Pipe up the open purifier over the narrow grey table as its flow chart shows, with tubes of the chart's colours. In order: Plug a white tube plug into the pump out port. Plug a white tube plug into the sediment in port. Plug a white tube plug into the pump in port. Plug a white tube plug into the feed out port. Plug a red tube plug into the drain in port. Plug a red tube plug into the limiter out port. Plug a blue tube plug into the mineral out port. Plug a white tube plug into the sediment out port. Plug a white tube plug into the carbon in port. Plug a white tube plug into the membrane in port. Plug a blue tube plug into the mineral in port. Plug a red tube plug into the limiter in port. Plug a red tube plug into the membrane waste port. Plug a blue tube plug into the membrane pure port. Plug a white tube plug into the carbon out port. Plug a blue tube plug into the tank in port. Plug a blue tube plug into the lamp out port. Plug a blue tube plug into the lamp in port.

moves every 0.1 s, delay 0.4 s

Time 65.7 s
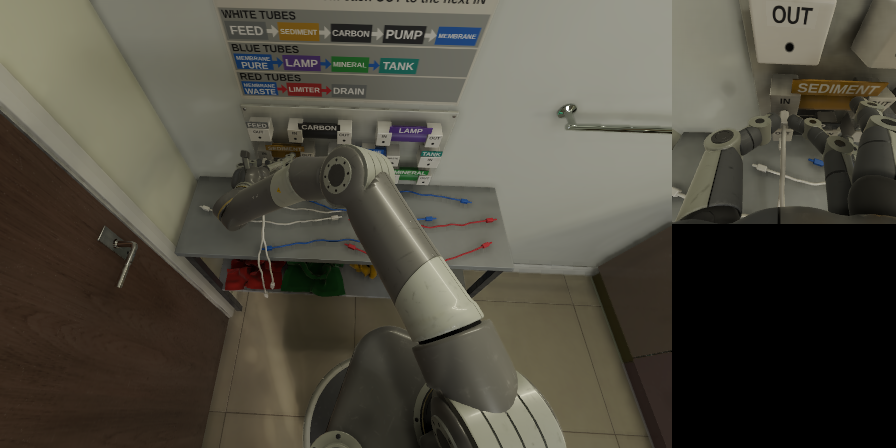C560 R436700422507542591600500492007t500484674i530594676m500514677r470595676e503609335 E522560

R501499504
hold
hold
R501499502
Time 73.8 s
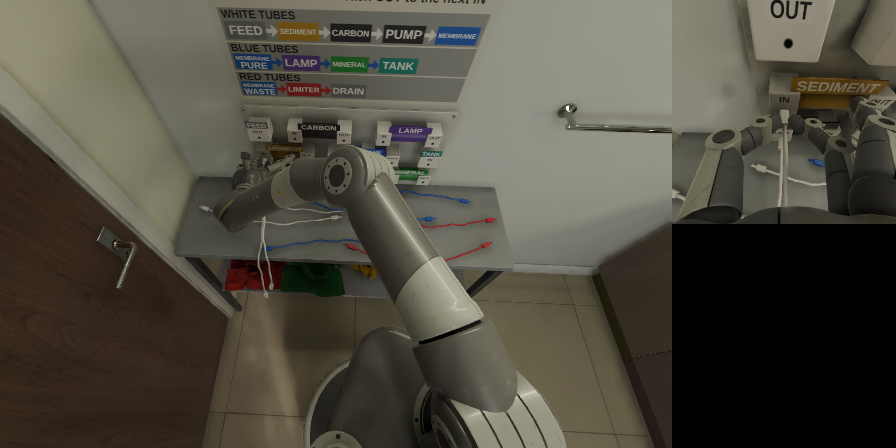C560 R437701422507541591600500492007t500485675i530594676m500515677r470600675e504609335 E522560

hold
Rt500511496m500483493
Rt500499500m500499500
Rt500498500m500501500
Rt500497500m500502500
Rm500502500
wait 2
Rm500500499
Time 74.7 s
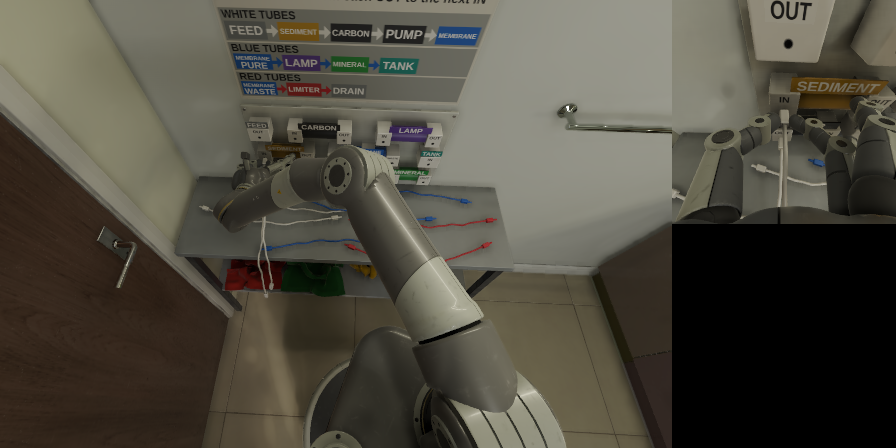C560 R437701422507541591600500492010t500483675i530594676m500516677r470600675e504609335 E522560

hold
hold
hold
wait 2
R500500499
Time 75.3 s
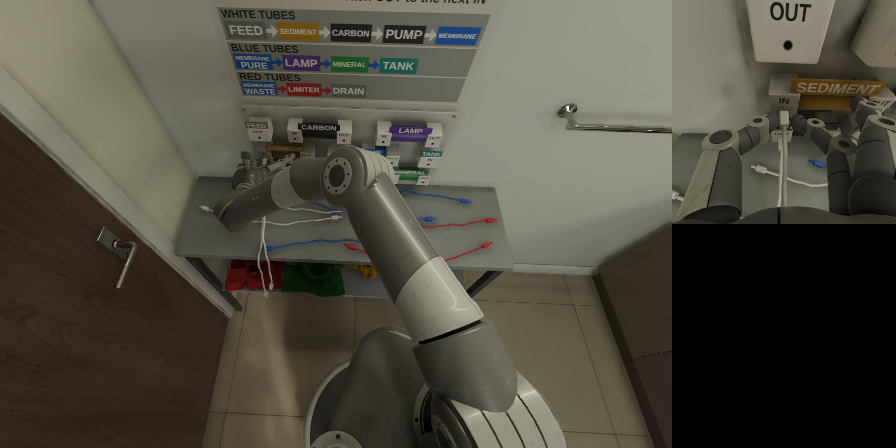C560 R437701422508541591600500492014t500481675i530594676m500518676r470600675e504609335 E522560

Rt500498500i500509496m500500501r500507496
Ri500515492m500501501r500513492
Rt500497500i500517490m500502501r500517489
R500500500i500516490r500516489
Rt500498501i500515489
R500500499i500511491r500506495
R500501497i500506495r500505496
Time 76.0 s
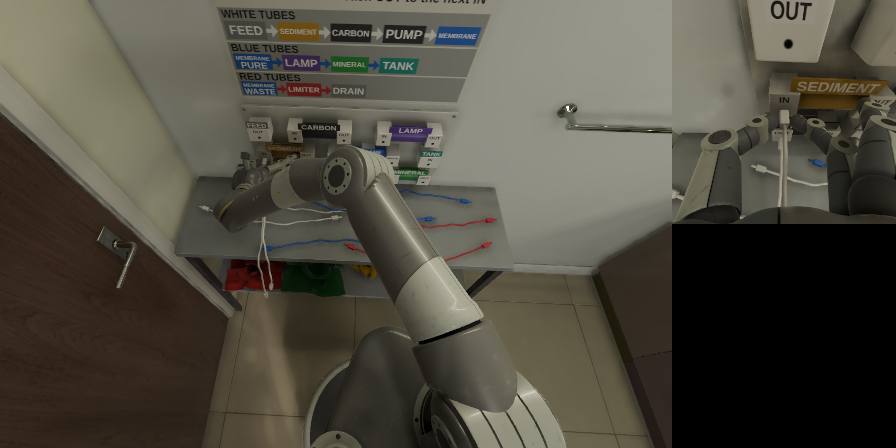C560 R437701422508541591600500492016t500480675i530605672m500519677r470608670e503609335 E522560

R500501496r500505496
Rr500504496
Ri500504497
Rt500505500m500497501
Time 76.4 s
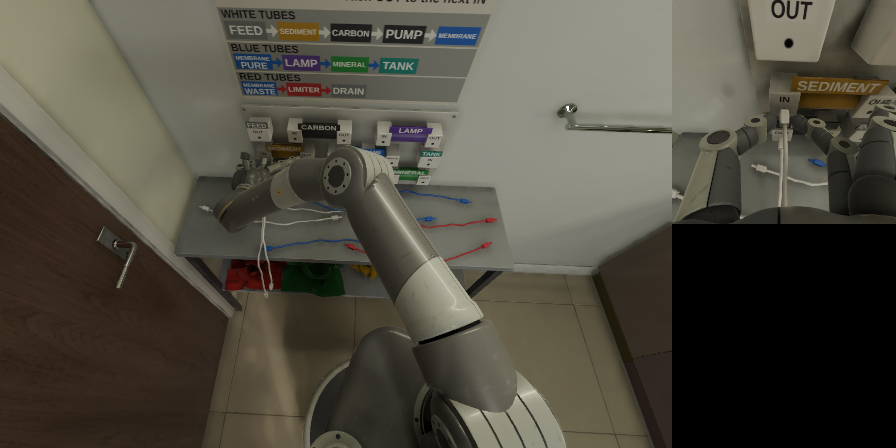C560 R437701422508541591600500492019t500477676i530619662m500520677r470620661e503609335 E522560

Rt500506500
Rm500496501
Rt500506500m500494500
Rt500506500m500499500
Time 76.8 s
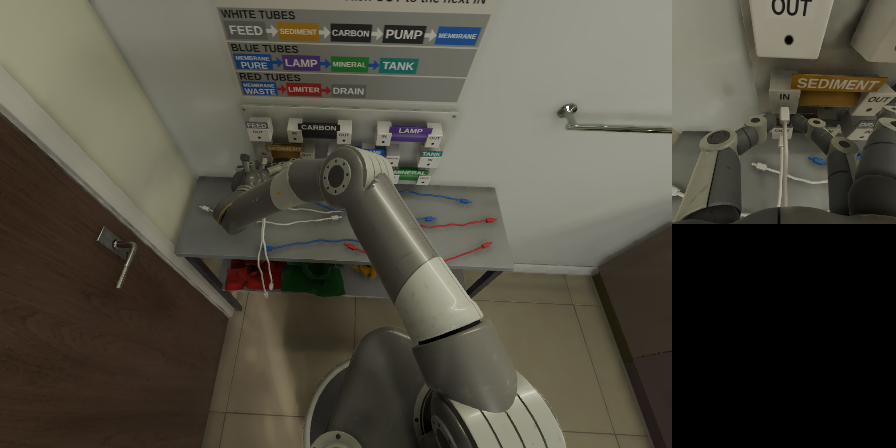C560 R436701421507541591600500492019t500477676i530623658m500520677r470624658e503609335 E522560

Rt500505498i500501499m500492497r500499501
Rt500513494i500498502m500479490r500494505
Rt500520489i500494505m500466482r500493506
Rt500522488i500491507m500464480r500492506
Rt500522489i500490507m500464481r500492506
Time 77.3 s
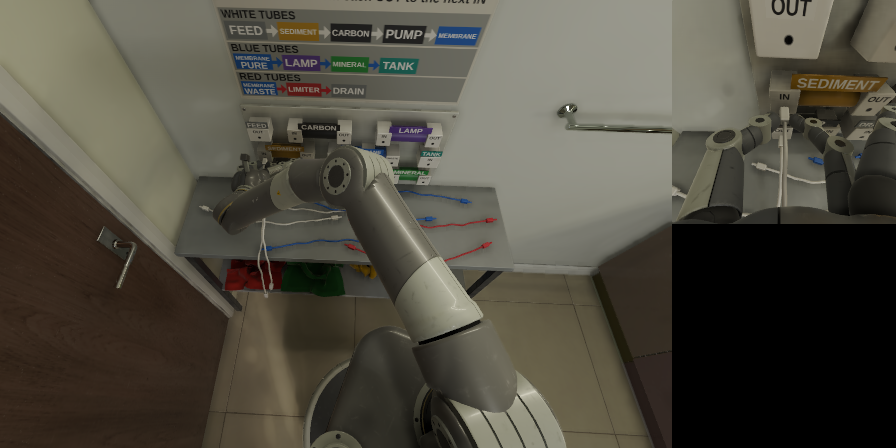C560 R436701421507541591600500492010t500484677i530624658m500517679r470625657e503609335 E522560

Ri500493505r500492506
Rr500492505
Ri500501499r500492505
R500499501r500492505
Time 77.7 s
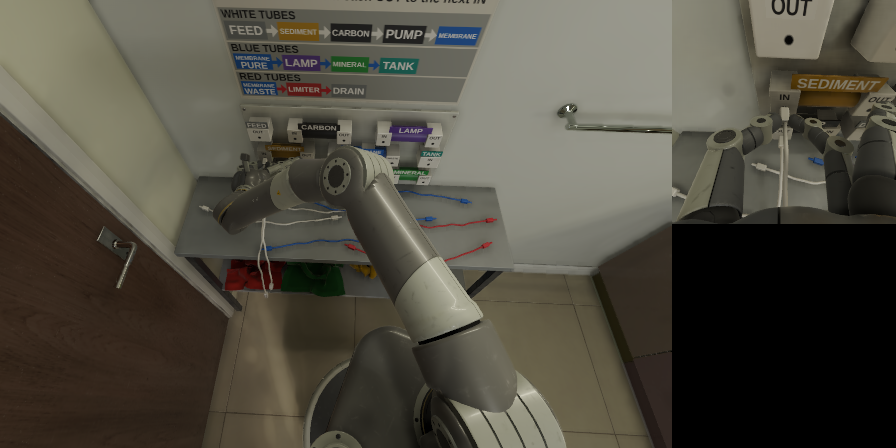C560 R436701421508541591600500492007t500485675i530614666m500515678r470617663e503609335 E522560

R500499503r500492505
R501499505i500504498r500492505
R501498507r500492504
R501498508
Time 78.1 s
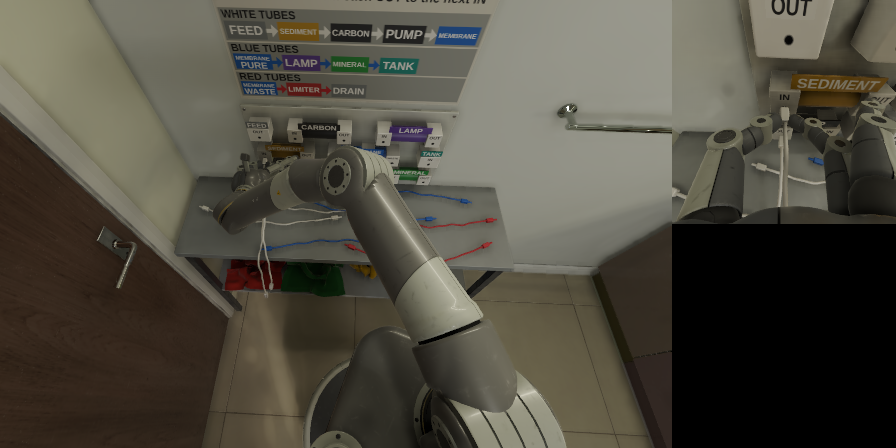C560 R436701421508541591600500492007t500485675i530605672m500515678r470607669e503609335 E522560

R502498509
R502498509i500499500r500497501
hold
R502497508i500497501
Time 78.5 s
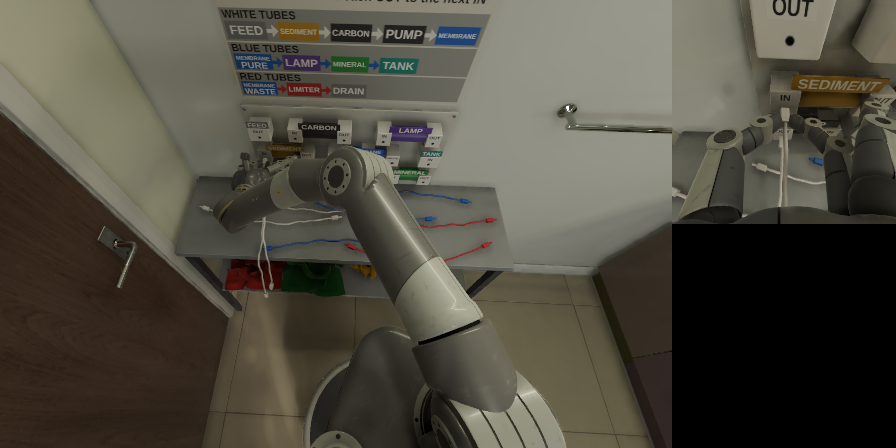C560 R436701422508541591600500492007t500485675i530607671m500516678r470598675e503610335 E522560

R502497509i500495503
R502498509i500494503
Ri500494503
R502499505
R502499501i500496501
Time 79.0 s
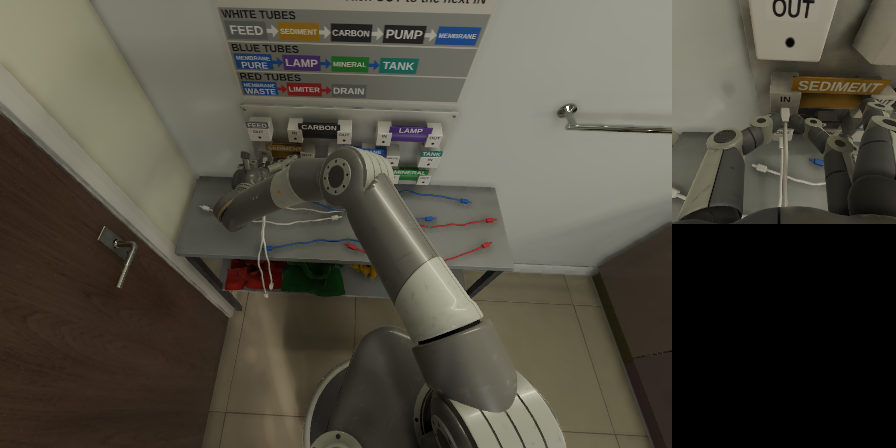C560 R436701422508541591600500492007t500485675i530605671m500516678r470594676e503610335 E522560

R502499501
R501499501i500497501
hold
hold
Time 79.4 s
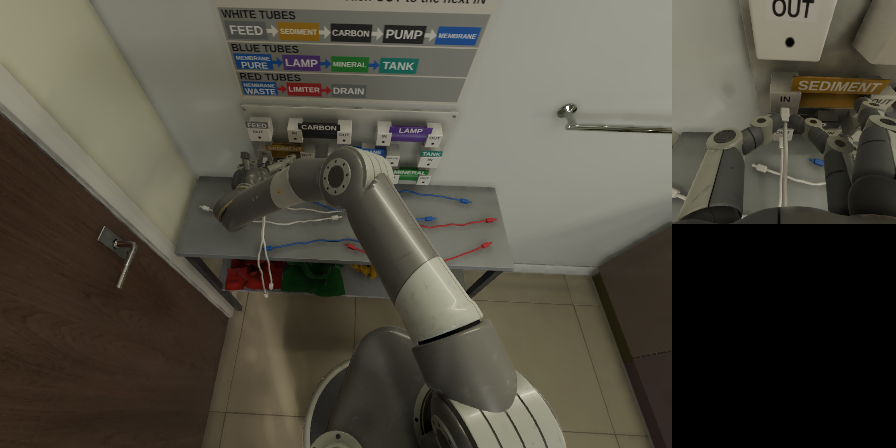C560 R436701422508541591600500492007t500485675i530599675m500515678r470594676e503610335 E522560

R501499499
R501499498
hold
R500499498
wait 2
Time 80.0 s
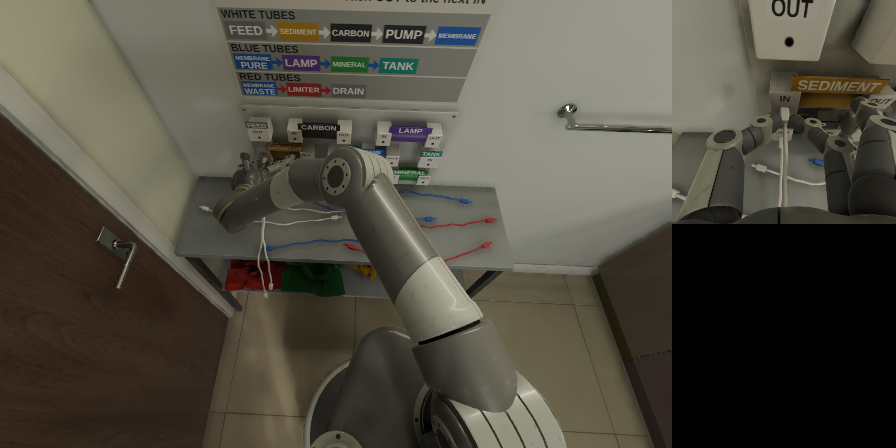C560 R436701422508541591600500492007t500485675i530595676m500515678r470594676e503609335 E522560

Rt500511495m500481492
Rt500499500m500499500
Rt500498500m500501500
R500499498t500498500m500502500
Rt500497499m500503499
Rt500497499m500503499
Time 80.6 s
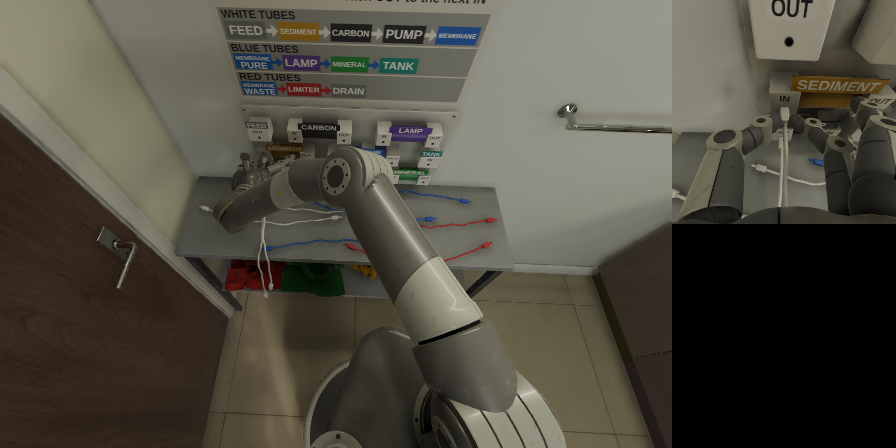C560 R436701421508541591600500492008t500485675i530595676m500516678r470594676e503609334 E522560

Rt500497500
Rt500497500i500511494r500511494
Ri500520489r500520489
Ri500520488r500520489
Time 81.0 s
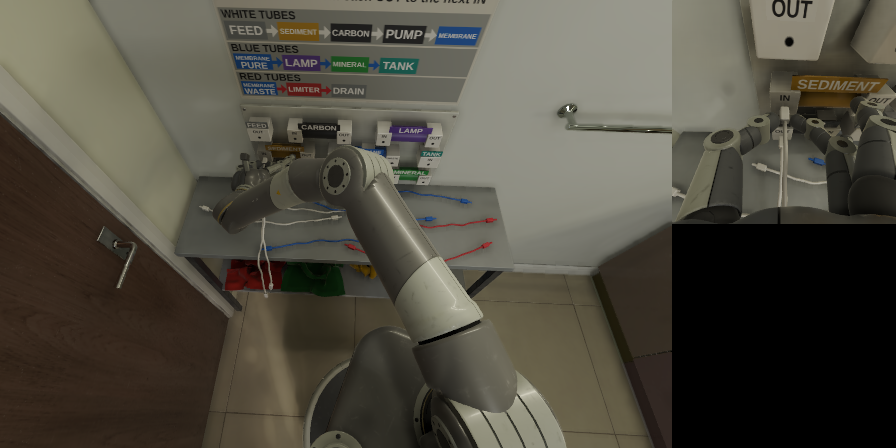C560 R436701421508541591600500492014t500481675i530595676m500519678r470594676e503609335 E522560

Ri500518488r500515490
Ri500512491r500512491
Rr500509493
R501497497i500504496r500506495
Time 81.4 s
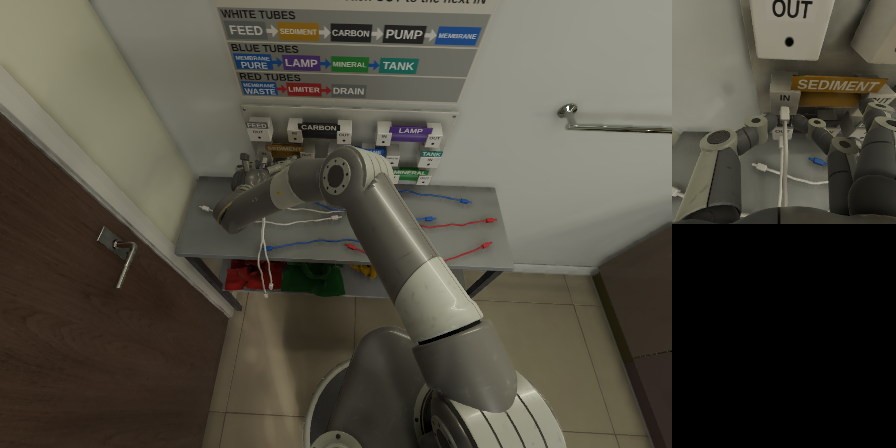C560 R436701421508541591600500492019t500479675i530608669m500521678r470608669e503609335 E522560

R500493491499500500500r500503498
R499486484497500500500
R499480476496500500500t500499501r500502498
R502475472493501500500
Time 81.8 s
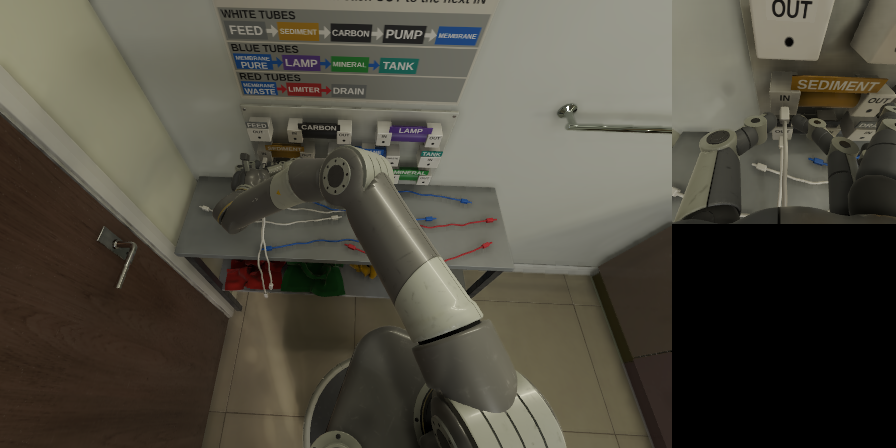C560 R436701421508541591600500492019t500478675i530623659m500521678r470623658e503609335 E522560

R506473471488502500500i500501500e519465500
R512478478484503500500
R518487487481504500500
R520494493480505500500
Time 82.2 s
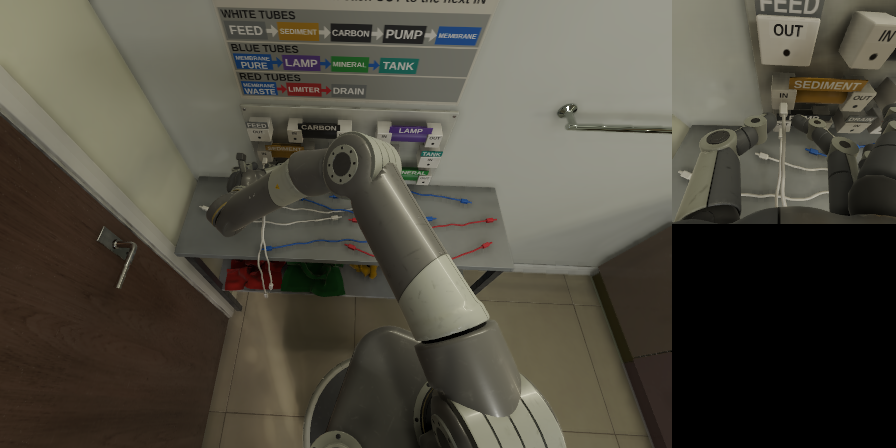C560 R436695414507544590600500492019t500478675i530624657m500521678r470624658e505602334 E522560

R520497495481506500500
R520499495482507500500
R521501495483509501500e516501504
R521504496485512502500e514505504
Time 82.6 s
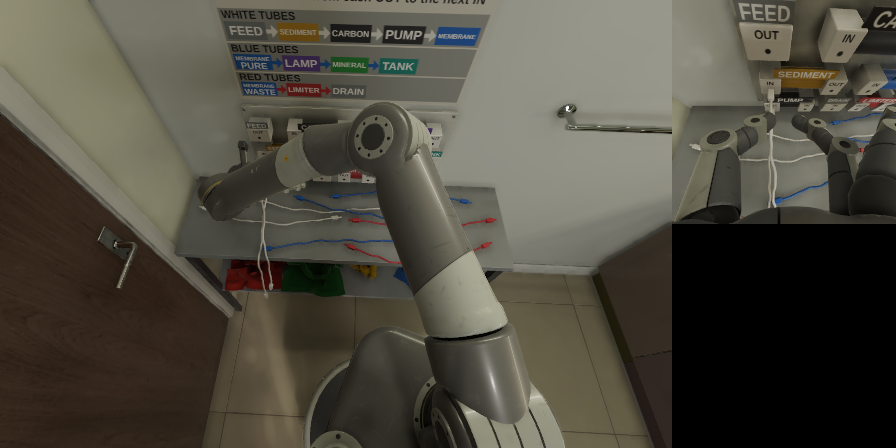C560 R442687404511565575599498488020t500477676i530625657m500521678r470625657e514589335 E522560

R521508496486514503500
R520510496488515503500
R520511496489516504500
R519512496491516504500
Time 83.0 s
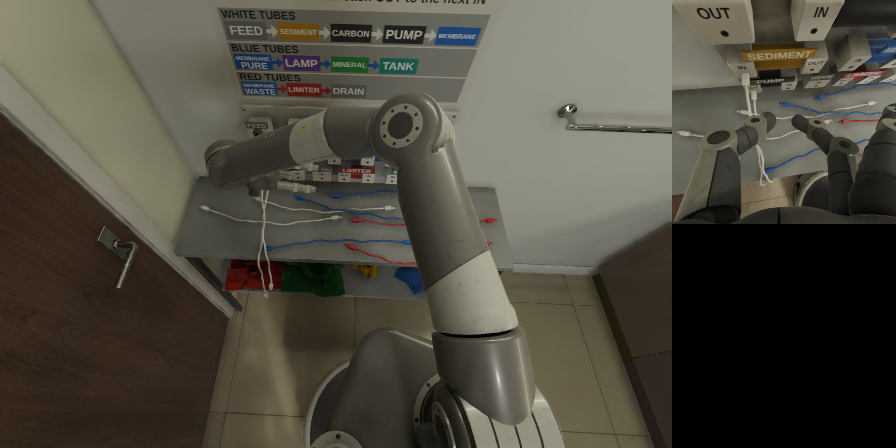C560 R451687401518582554597495477020t500477676i530625657m500521678r470625657e522585336 E522560

R519513497492516504500
R518514497493517504500
R518514497494518505500
R518515497495517505500
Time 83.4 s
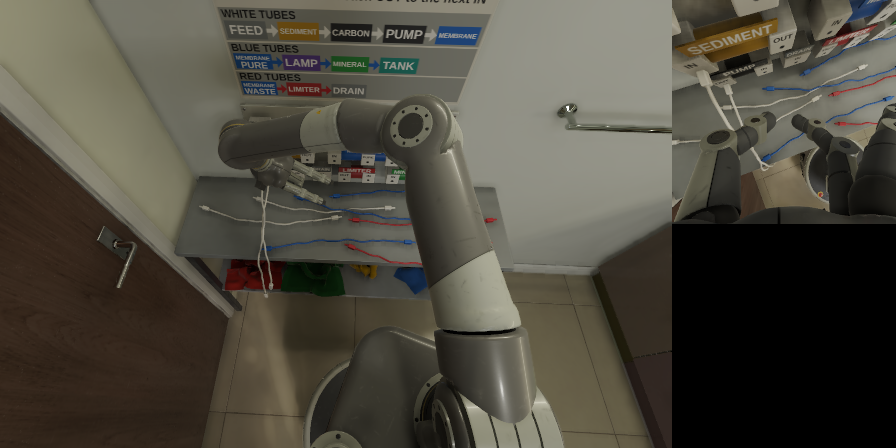C560 R460692398523591534589494455020t500477676i530625657m500521678r470625657e526588338 E522560

R518516497496517505500e513511505
R517518498496518506500
R517520499496517506500
R517522500497517506500
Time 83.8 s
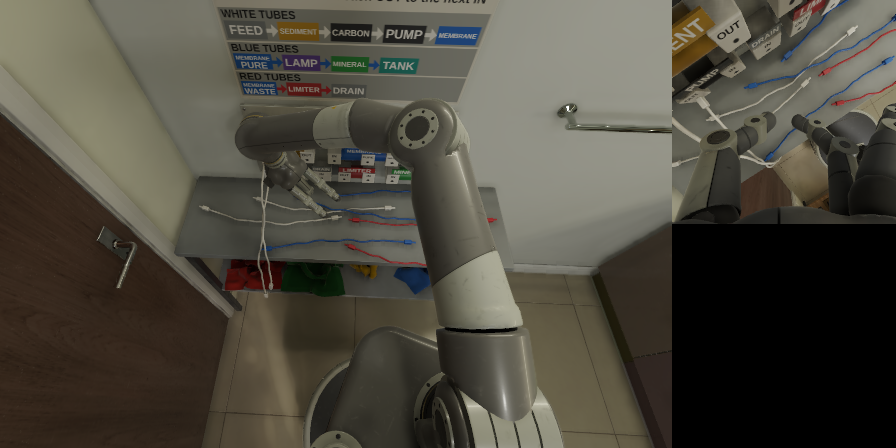C560 R468698397523596519575495434020t500477676i530625657m500521678r470625657e530591339 E522560

R516524501498518506500
R516526502498517506500
R516528503498517507500
R515531504499517507500
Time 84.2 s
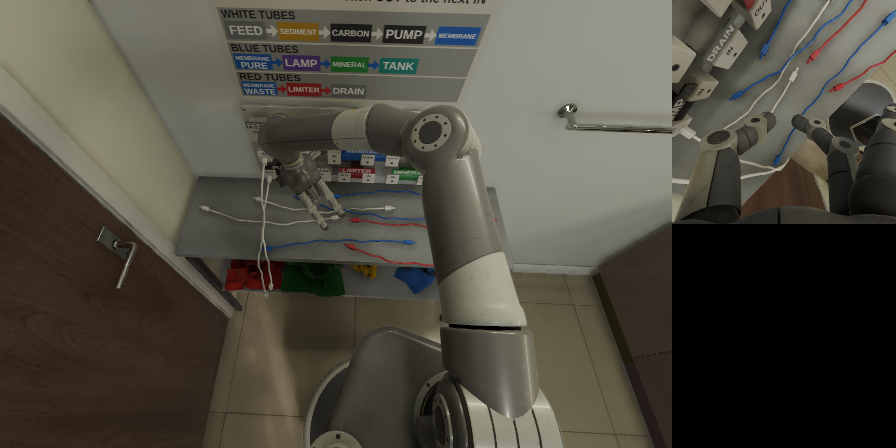C560 R476707396518598507555496417020t500477676i530625657m500521678r470625657e536596341 E522560

R514534506500517507500
R512533507500516506500e515524501
R510528507500513505500
R506521505501508503500
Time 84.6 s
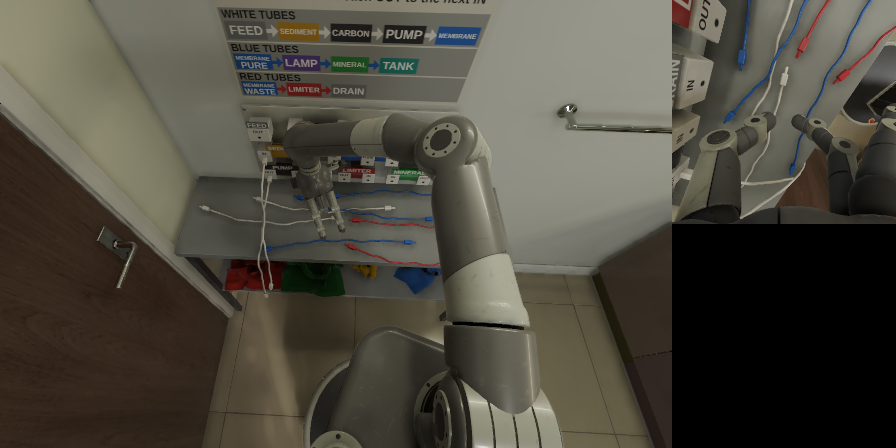C560 R483719397509600501530498405020t500477676i530625657m500521678r470625657e543602342 E522560

R503512503501504502500
R501506501501502501500
hold
R501500500500500500500
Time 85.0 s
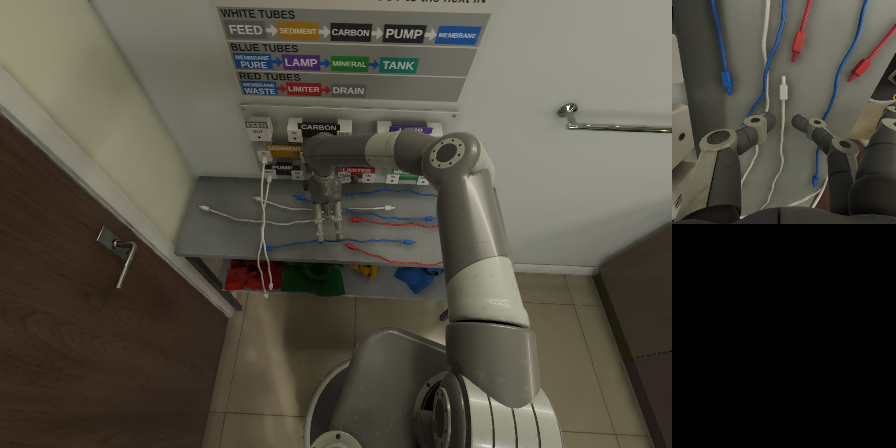C560 R487732400501600499509499400020t500477676i530625657m500521678r470625657e548611343 E522560

hold
hold
R503504499500498500500
R506510498500496500500
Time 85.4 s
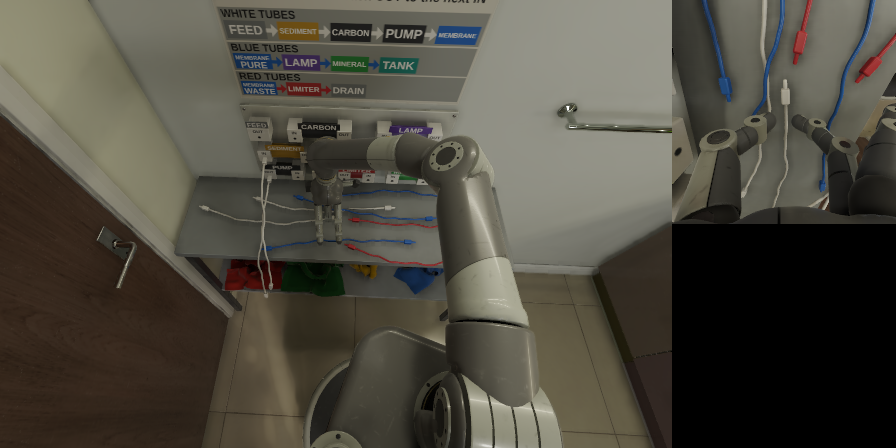C560 R488735400500600500506500400020t500477676i530625657m500521678r470625657e549614343 E522560

R509517497500495500500
R509520497500494500500
R506516498
R502510499
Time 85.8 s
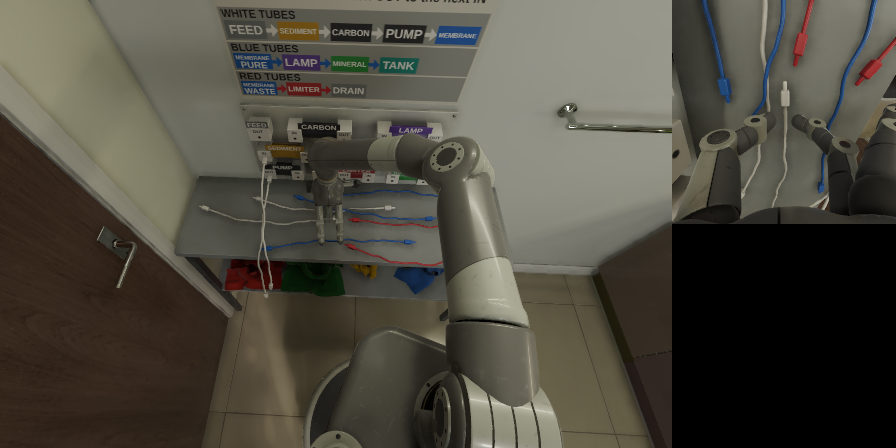C560 R489736400500600500508500400020t500477676i530625657m500521678r470625657e549614343 E522560

R500506500
R500506499
hold
hold
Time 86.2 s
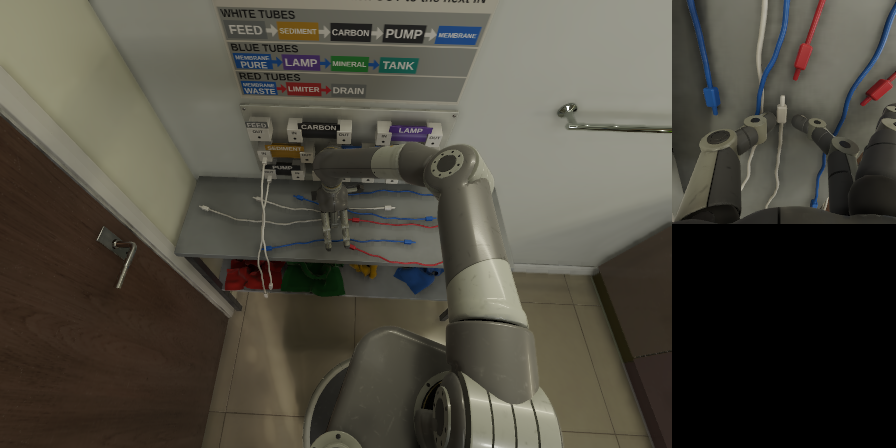C560 R491743399500600500514500401020t500477676i530625657m500521678r470625657e551619342 E522560

Rt500498501m500500501
Rt500503501m500497501
Rt500504501m500496501
R500506499499499499500m500495500
R500506498499499498500t500506500m500494500
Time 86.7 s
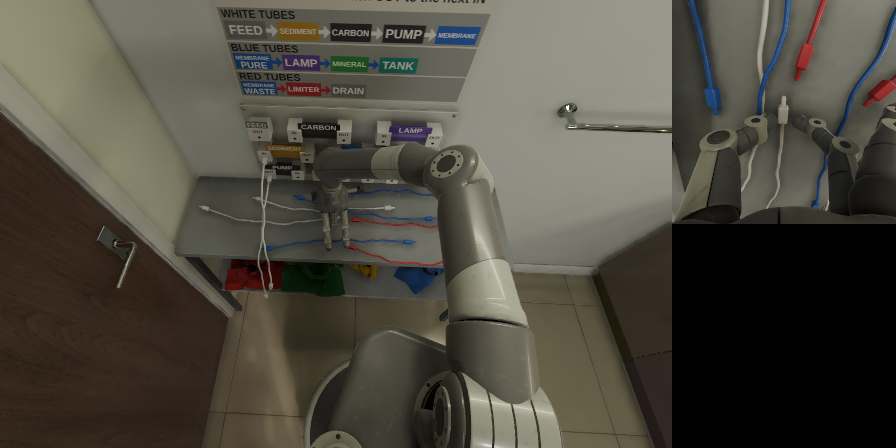C560 R491743400500600501514501401019t500478675i530625657m500521678r470625657e551619343 E522560

R500506497499500497500t500506500m500494500
R500506497499500497500m500498500
R500506497498499496500t500503498m500496498r500499501
R500505498495495493500t500506497i500497503m500492496r500495504
R499503498493491490500t500508496i500492507m500487494r500493506
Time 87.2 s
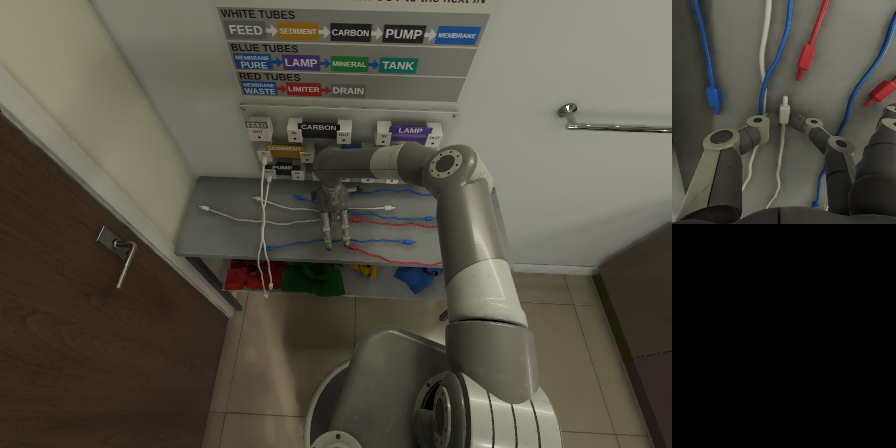C560 R491743400500600501515501401013t500480676i530625657m500517678r470625657e550619343 E522560

R498502498492489487500i500491507m500489495r500493506
R498502498494488485500i500491507m500489496r500492506
R498502498497488485500t500507498i500492506r500492506
R498502497499488485500i500492505r500492506
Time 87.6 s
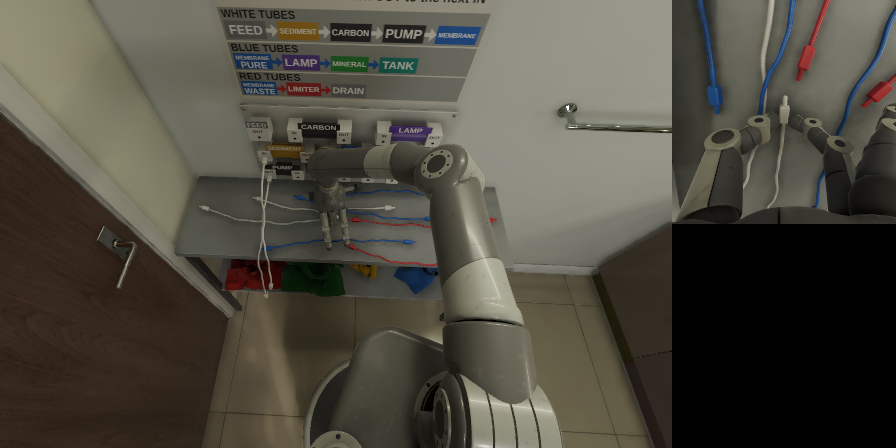C560 R491743400507600500518498402010t500482676i530624657m500515678r470623658e545619343 E522560

R498502497501487485500i500492505r500492505
R498503497503487485500i500492505r500492505
R498503497504487486500i500492505r500493504
R498503496504487486500i500492504r500493504
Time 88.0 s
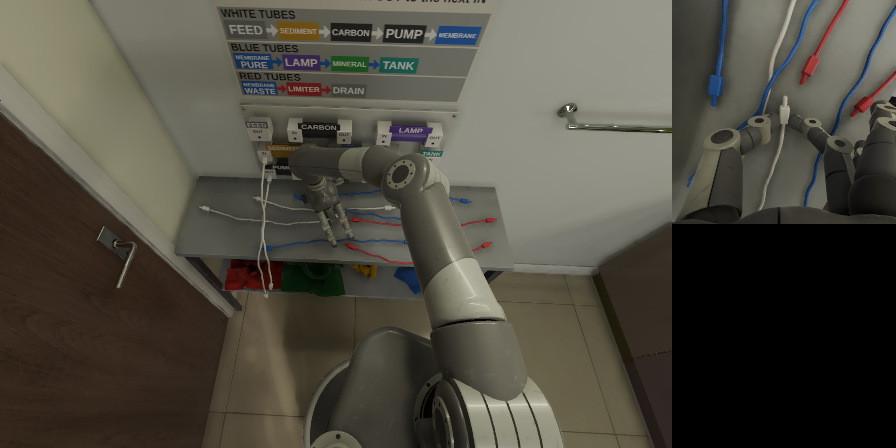C560 R491742400527596495533486407009t500483675i530614666m500515678r470614666e530624342 E522560

R499503497504487486500
R499503497504487487500
R499503497505487487500i500496502r500497501
R500503497506486488500
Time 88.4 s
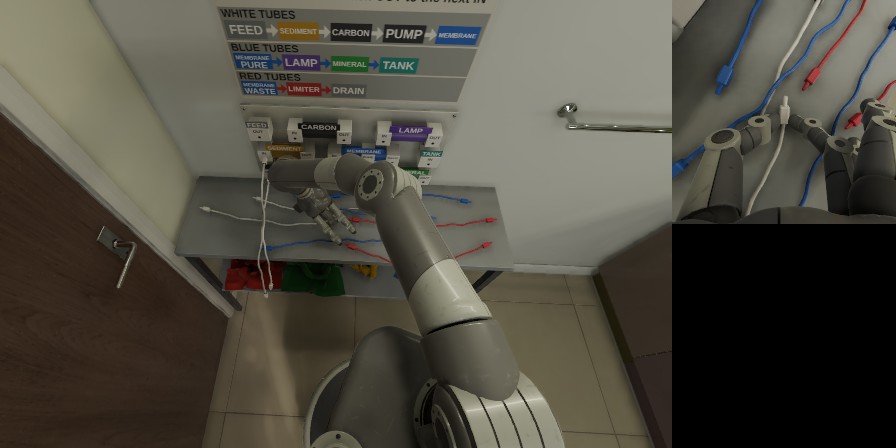C560 R491742400545589505545482413009t500483675i530605671m500515678r470606671e518626340 E522560

R500504496506486488500m500488495r500497501
R500504496507487488500r500496501e487506493
R500504497507487489500
R501504497508486490500
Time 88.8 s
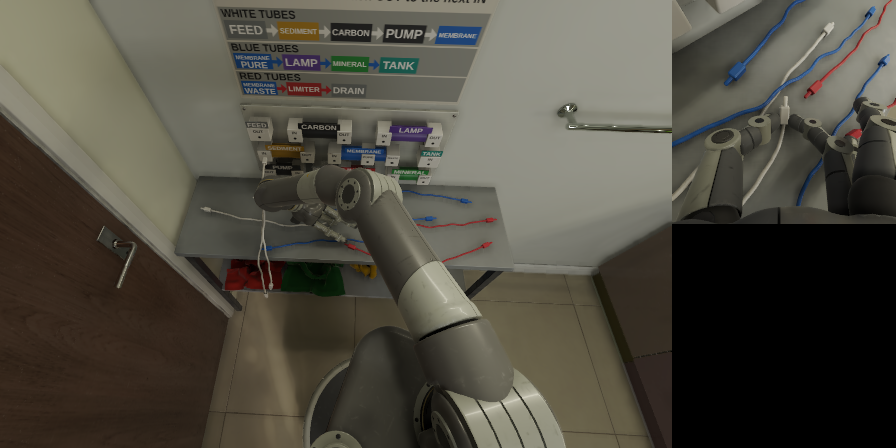C560 R490743399559578521558478421009t500483675i530598675m500515678r470600674e509627337 E522560

R501505497510486492500
R501505497512486494500
R501505497512486495500
R501505497511488495500
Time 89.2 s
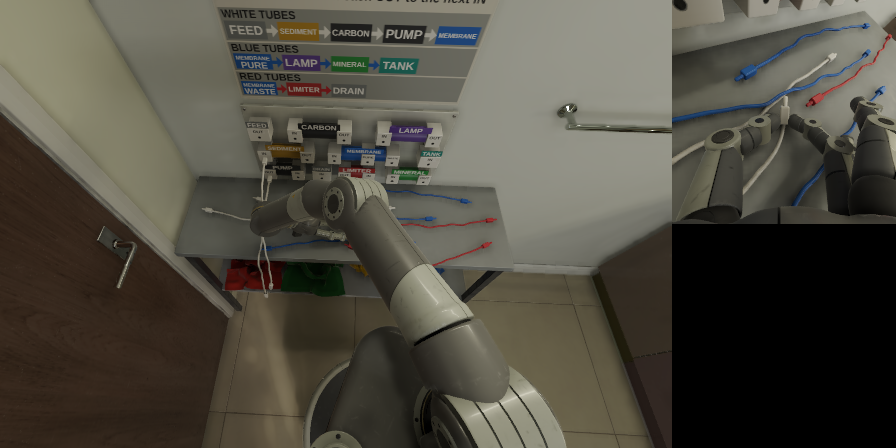C560 R490743398565562544570474433008t500483675i530595676m500515678r470595676e503628334 E522560

R501504498507493497500
hold
R500502499500499500500
hold
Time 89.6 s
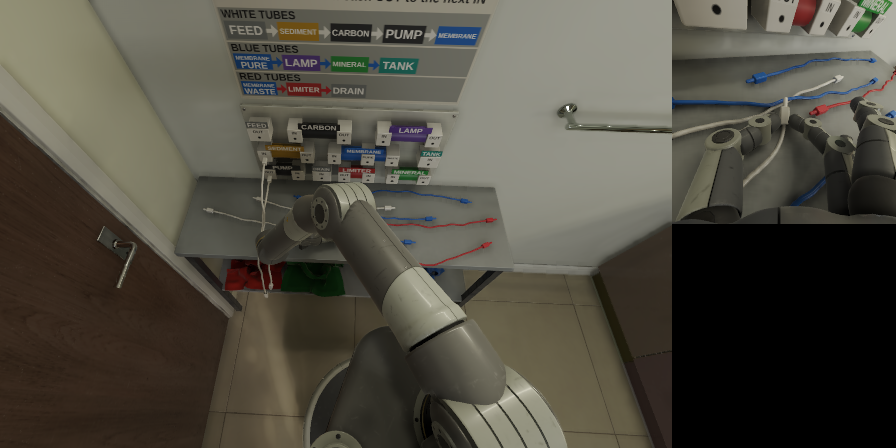C560 R490744398560548564579476443008t500484675i530595676m500515678r470594676e497629331 E522560

hold
R501491498498501502500t500508497i500501499m500484493r500502500
R501478497496501504500t500515494i500504498m500473487r500505498
R501462498495502506500t500521490i500503498m500465481r500503499
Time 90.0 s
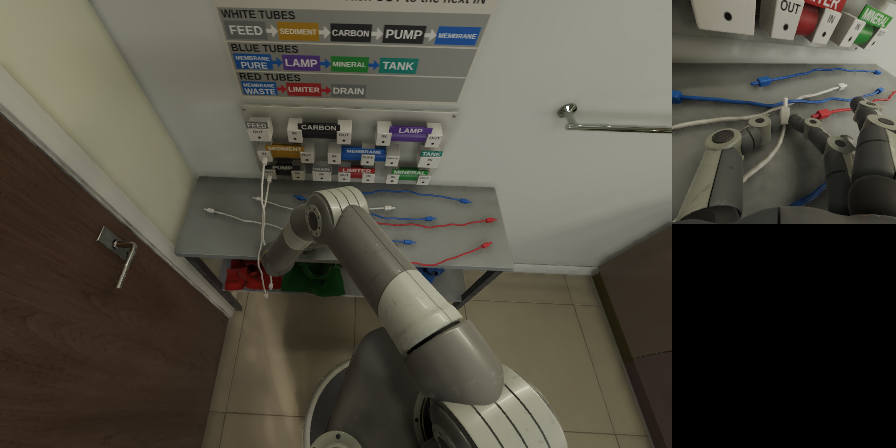C560 R490745398556540573583478449008t500484675i530595676m500515678r470594676e495630330 E522560

R501450497495503507500i500501500r500500499e521442510
R501445497496503507500t500522489i500498501r500498501e522441506
R502445496497504505500t500522490r500498501e518445500
R502445496498504503500i500498501e516450496
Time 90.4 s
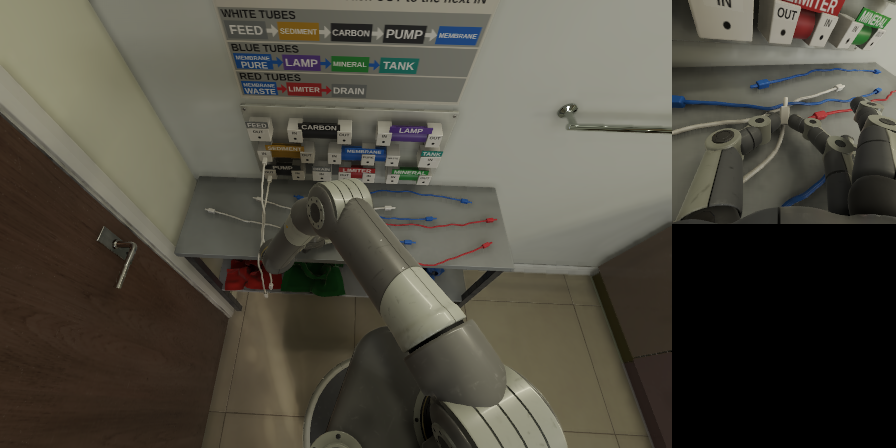C560 R491742397555542572583479449008t500483675i530595676m500515678r470596676e497623331 E522560

R501445496499504503500e514453493
R501446496499505502500e513456490
R501445496499505502500e512457487
R501445495500504502500e513458485
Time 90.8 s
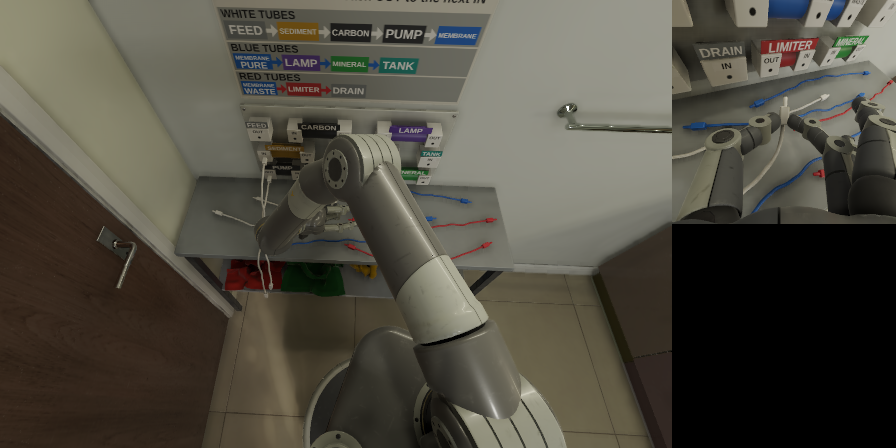C560 R491718395552553567583484447007t500484675i530596676m500514677r470596675e505598334 E522560

R502445496500504502500e513460483
R502446496500505502500e513462481
R501445496500505502500e513464480
R501445496499504502500e513466478
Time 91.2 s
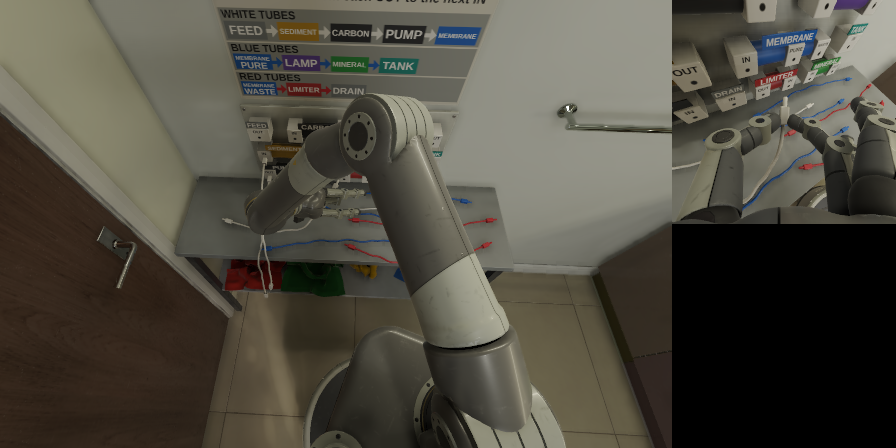C560 R491694393554557563581487442007t500484675i530595676m500514677r470595676e512577330 E522560

R501446495499504503500e512468477
R501446495500504503500e511470476
R499446494500504502500e509472476
R495447490499503501500e507475475
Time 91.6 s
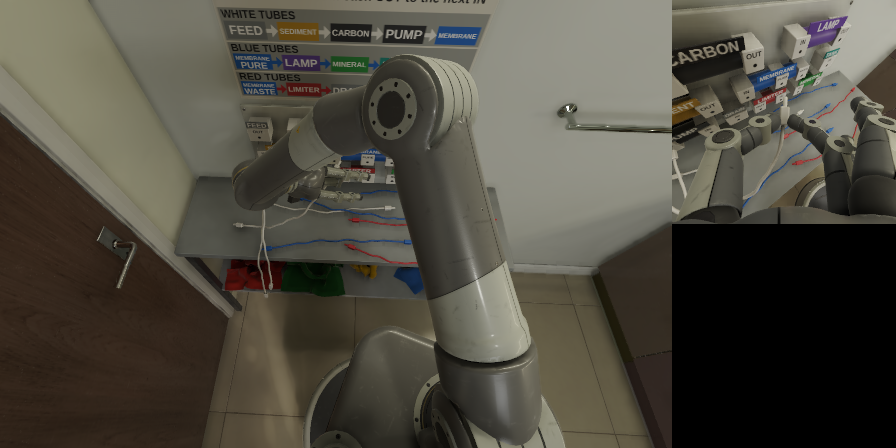C560 R492670391555559560578490438007t500484675i530595676m500514677r470595676e518560321 E522560

R490450485497501501500e505478474
R484455478496499500500e502481475
R478460473495498500500e498484477
R472469468494496499500e494488481
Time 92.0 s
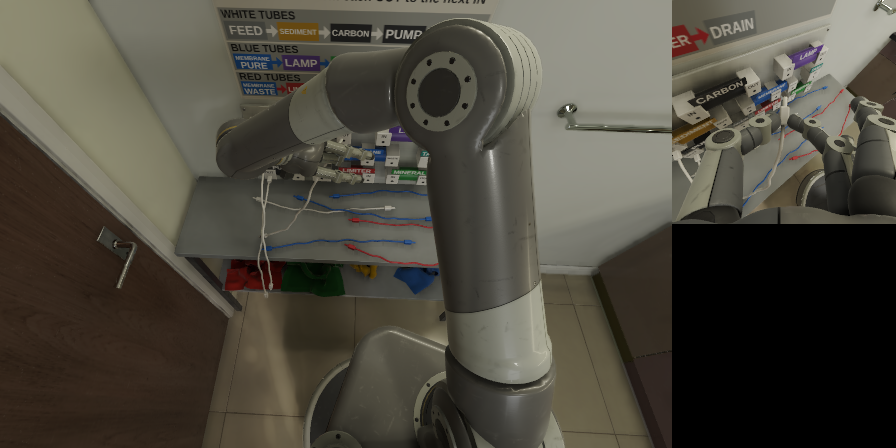C560 R492646388555561556575493434007t500484675i530595676m500514677r470595676e524546311 E522560

R468478465493494498500e491492485
R466487463493492497500e488496489
R464495462493491496500e486499493
R465507464493490496500e485503499
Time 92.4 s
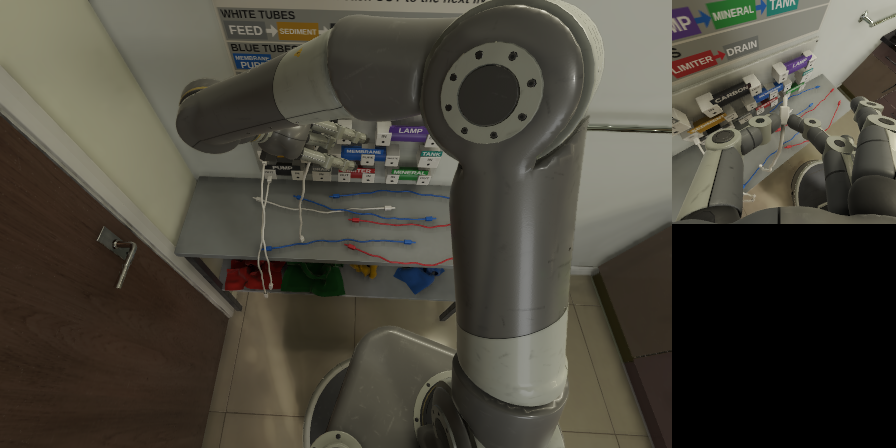C560 R485626379554565553576490436007t500484675i530595676m500514677r470595676e525537299 E522560

R467521469494488497500e486506504
R475536477495487499500e490509510
R484546486497487500500e494512515
R491551495498488502500e496514519
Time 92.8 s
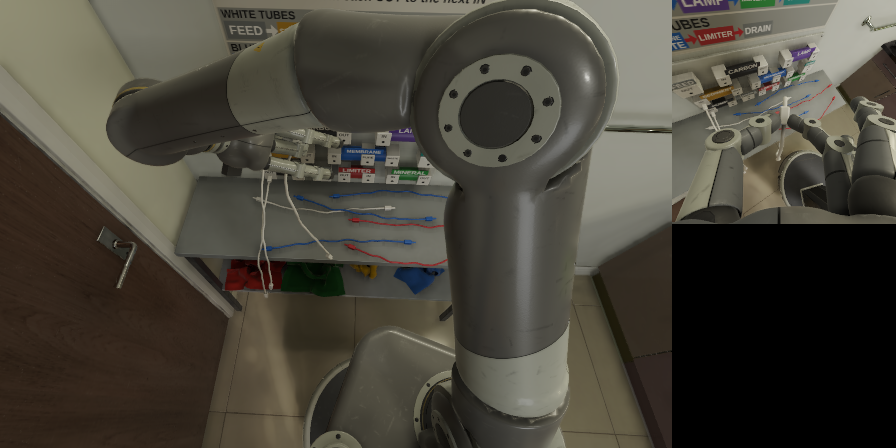C560 R470619363550569553582481447007t500484675i530595676m500514677r470595676e521534294 E522560

R496553500499489503500e498516521
R499553505500490503500e499519524
R500552509500491503500e500522526
R501552514499493504500
